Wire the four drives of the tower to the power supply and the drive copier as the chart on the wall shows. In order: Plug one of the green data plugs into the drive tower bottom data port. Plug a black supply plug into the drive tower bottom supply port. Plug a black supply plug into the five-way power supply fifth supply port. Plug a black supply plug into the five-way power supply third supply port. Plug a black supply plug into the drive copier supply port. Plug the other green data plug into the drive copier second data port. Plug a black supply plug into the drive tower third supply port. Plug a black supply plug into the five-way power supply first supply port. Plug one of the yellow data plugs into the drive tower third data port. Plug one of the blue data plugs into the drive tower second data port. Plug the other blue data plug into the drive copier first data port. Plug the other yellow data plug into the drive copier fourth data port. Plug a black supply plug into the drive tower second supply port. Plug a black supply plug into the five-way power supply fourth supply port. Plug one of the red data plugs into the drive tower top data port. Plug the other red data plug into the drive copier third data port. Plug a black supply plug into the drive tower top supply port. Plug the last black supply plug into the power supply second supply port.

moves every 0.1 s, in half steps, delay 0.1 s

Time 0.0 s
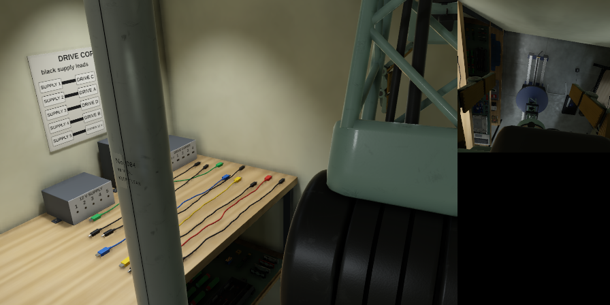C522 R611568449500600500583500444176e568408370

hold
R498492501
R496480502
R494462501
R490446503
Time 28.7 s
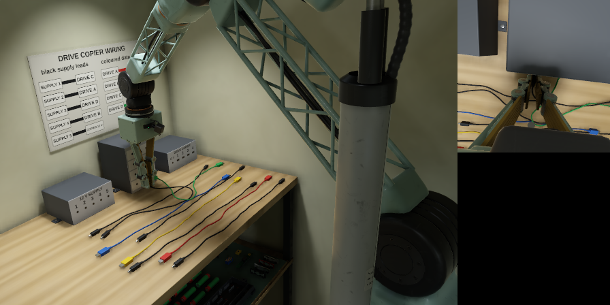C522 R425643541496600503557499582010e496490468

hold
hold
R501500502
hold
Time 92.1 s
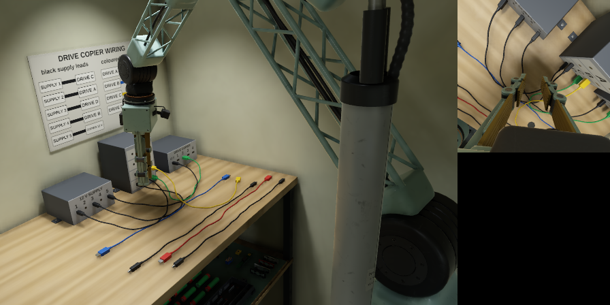C522 R428629520493600501494498600040e504476455

R468512378495450498500
R468510378496450500500
R468512379496452500500
R468512379496452500500
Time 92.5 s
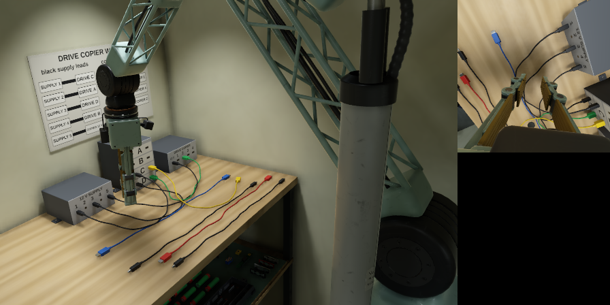C522 R422632493494600499458498591040e500472442

R469514381496452500500
R472520391496454500500
R475526410496458500500
R484526437495470498500
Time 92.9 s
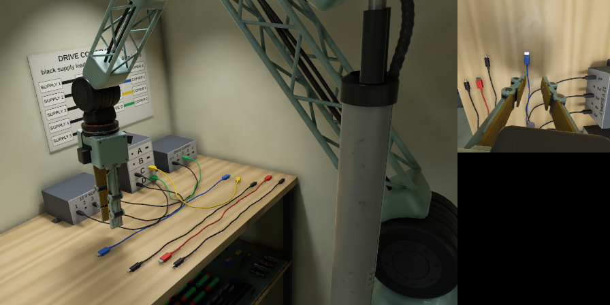C522 R415636469495600497429499570040e495470430

R489518461496482500500
R494510483496490502500
R497504495
hold
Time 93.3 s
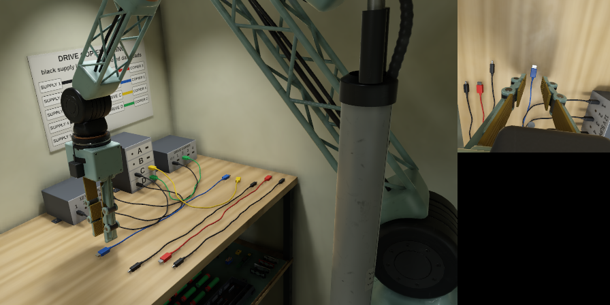C522 R414639461496600496420499560040e491471427

hold
R498514496497502499488
R496526493
R496536491
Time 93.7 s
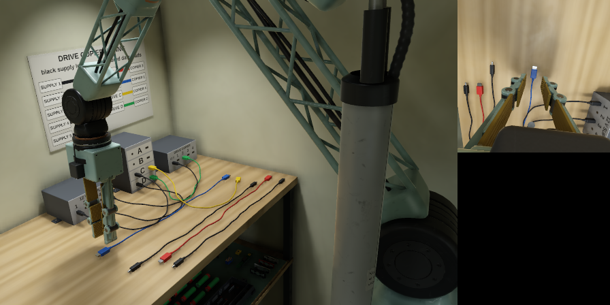C522 R413641461496600494421500561037e490472428

R498534492
R498532496
R500528500
R500516500
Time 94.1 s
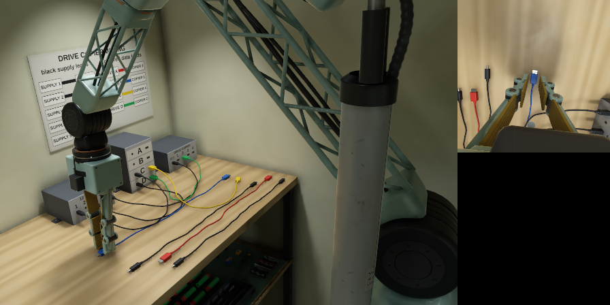C522 R413648460497600494421501561028e486475429

hold
hold
R500500500500502500472
R500500500
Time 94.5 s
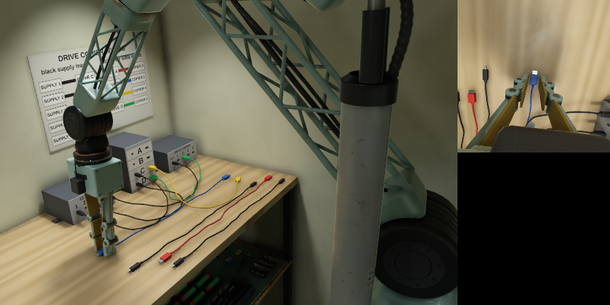C522 R413650460496600494421501561028e485476429

hold
hold
hold
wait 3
R500484500501506502500
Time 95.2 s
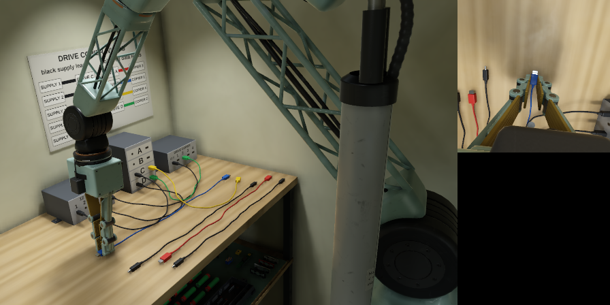C522 R413650460496600494421501561016e485476429

R501464502501516502500
R503436510500532500500
R502422521499546498500
R505414538499558498500
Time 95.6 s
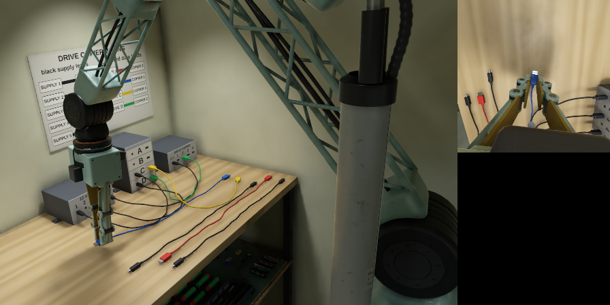C522 R413640461494600495433500575016e490472427

R506418553499564498500
R508422565499566498500
R512428572499566498500
R521446590501562497500
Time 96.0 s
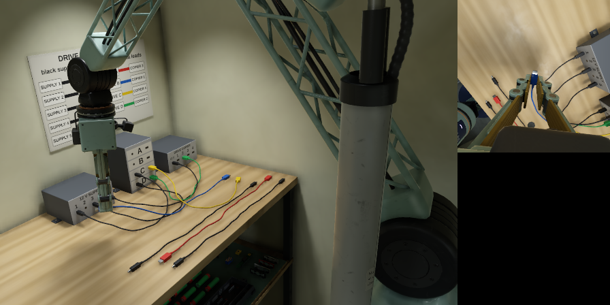C522 R415622473493600497476501597016e500466427

R529466611502556499500
R535490623502546499500
R539506626502536499500
R539518626504530498500
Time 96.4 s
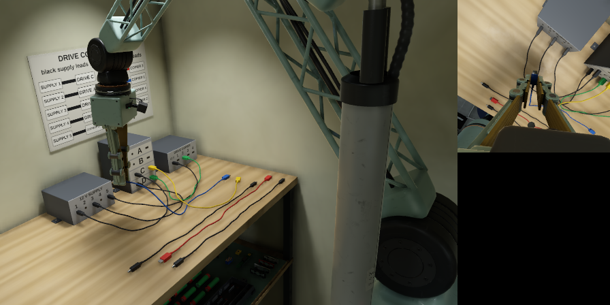C522 R421615496493600499515502599016e506466436

R541520625504528498500
R541518625504528500500
R541518625504528500500
R540520623506528499500
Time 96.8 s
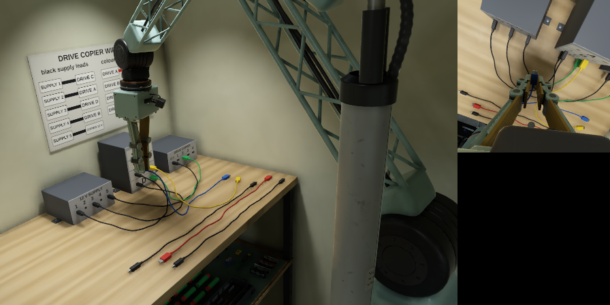C522 R430619523493600500535503593016e507472451

R534522622506528499500
R516524613504524500500
R496524598504520500500
R484520571505514497500
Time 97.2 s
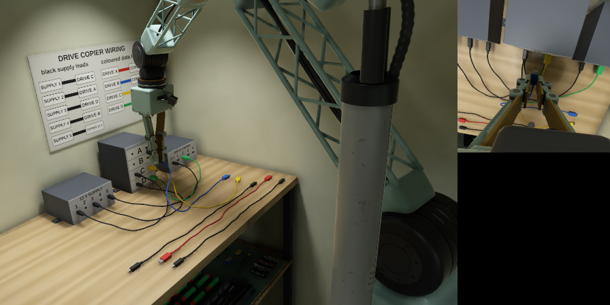C522 R435623548494600501553503585016e507481466

R480512541506508499500
R485506519
hold
hold
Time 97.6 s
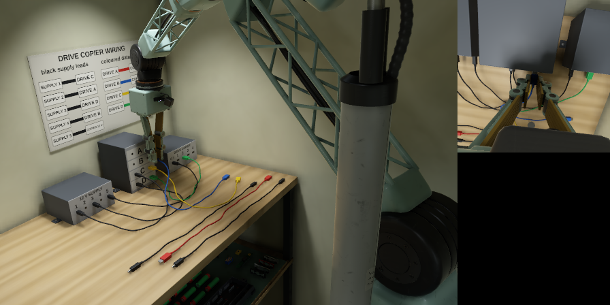C522 R432625556495600503558500582016e504488472

hold
R494500505
R488498511
R485500510
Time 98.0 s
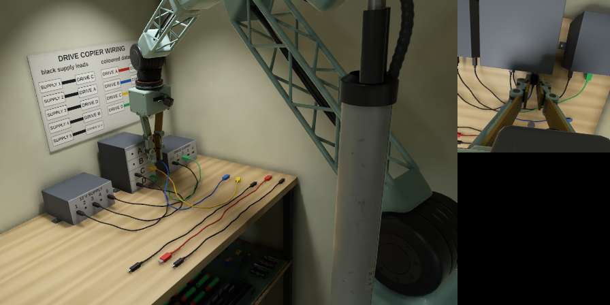C522 R431625557494600504557500582016e504488472

R487500509
R488500508
R487500509
R484500513
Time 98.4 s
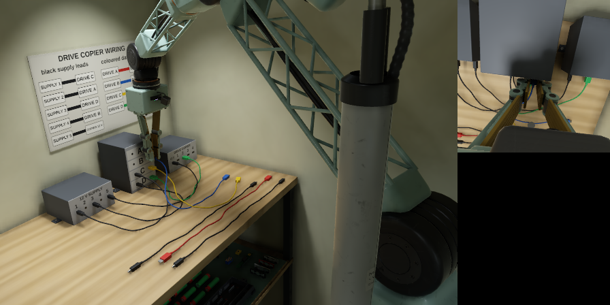C522 R429625558495600503557501582016e502490474

R482502513
hold
hold
R488502511
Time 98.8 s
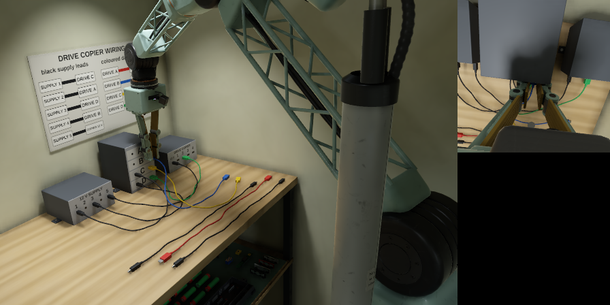C522 R428625559496600503557500582016e500492475

hold
hold
R490502507
R496502504
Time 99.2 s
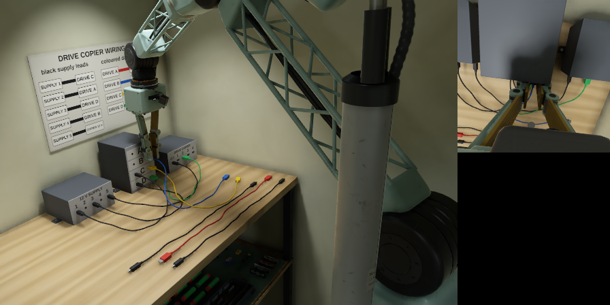C522 R428625559496600502557500582016e500492475

R498500501
R502500499
R504500498
hold
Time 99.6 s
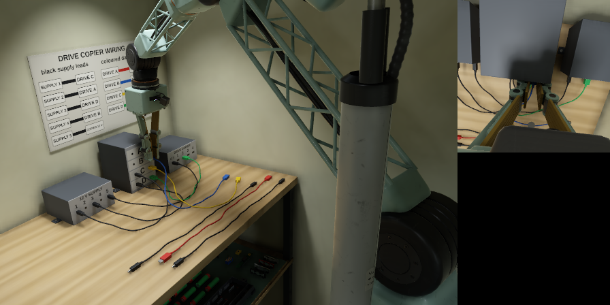C522 R428625559494600504557500582016e502490474

hold
R500500500
R496498502499500498510
R498486501500500500505
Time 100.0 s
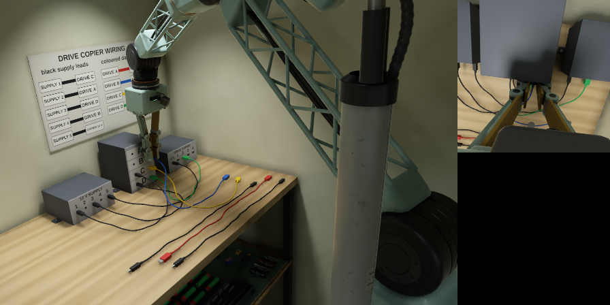C522 R428625559495600504557500582016e502490474

R503474501501502502524
R522468500501512502500
R543476501500522500500
R570486501500538500500
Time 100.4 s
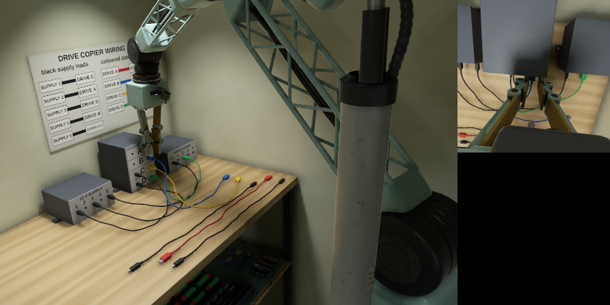C522 R431620559495600504562500578027e503488472

R587494503500552500500
R592508505499558498500
R588520505499560498500
R583528505499562498500
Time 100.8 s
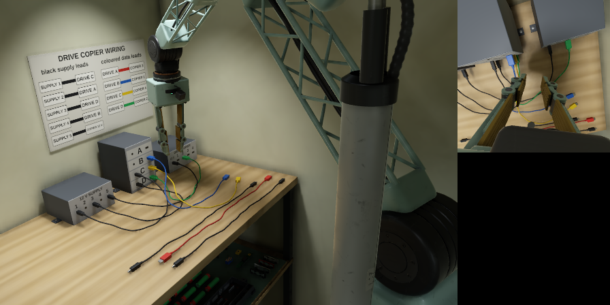C522 R450620560496600506587501549040e513481470

R581532506499562498500
R580536507498562496500
R580536507498560496500
R581536509501560497500
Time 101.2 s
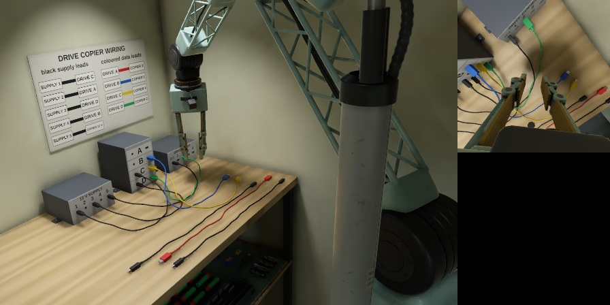C522 R467627561499600507600501503040e520478472

R581536509501560497500
R577538506498554496500
R571534507498544496500
R554528504501530497500
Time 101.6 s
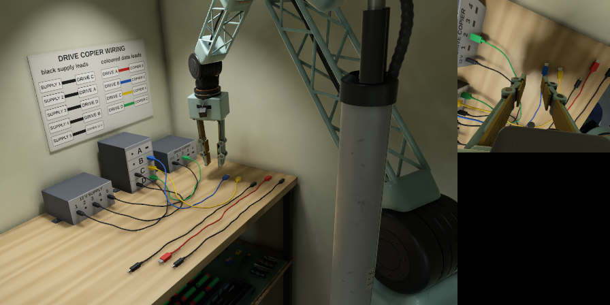C522 R485635563502600506592500461040e527478475

R535520503501518497500
R516510501501508497500
hold
R500498500
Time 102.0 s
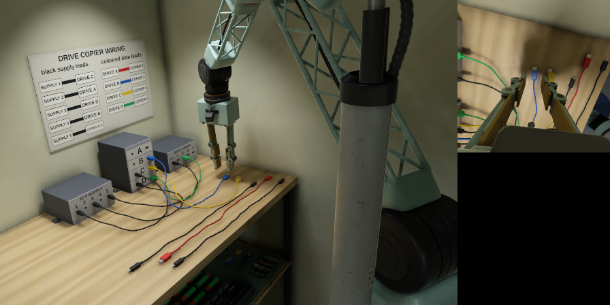C522 R491639563503600506586500450040e530479478

hold
R500502500500498500485
R500510500500494500500
R502520499500490500500
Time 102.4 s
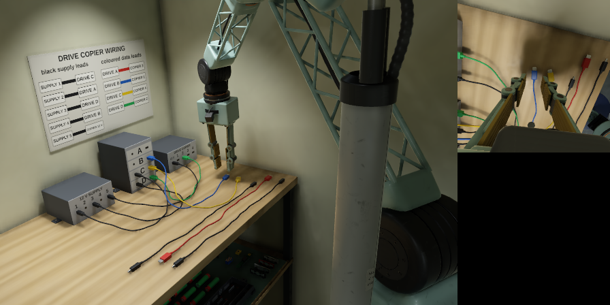C522 R491639563503600506587500451039e529479478

R502530499500488500500
R503534501500490500500
R502534499
R502530499500498500500
